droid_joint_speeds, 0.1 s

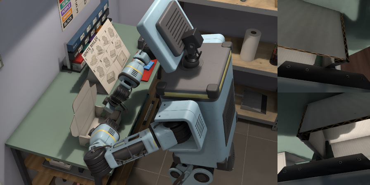R joints 87 21 -108 96 -143 66 -89, 508 -58 32, 52 4 -85, -8 100 0, 12. L joints 80 37 -104 108 -157 71 -83, 490 164 28, 59 5 -80, -8 100 0, 10. Torso joints 490. Base. Camera -147 1141 1447, 26 -69 -68, -94 -35 1

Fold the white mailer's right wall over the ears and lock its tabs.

[0.00, 0.00, 0.00, 0.00, 0.00, 0.00, 0.00, 0.92, 0.00, 0.00, 0.00, 0.00, 0.00, 0.00, 0.00, 0.92, 0.000, 0.000, 0.000, 0.00]
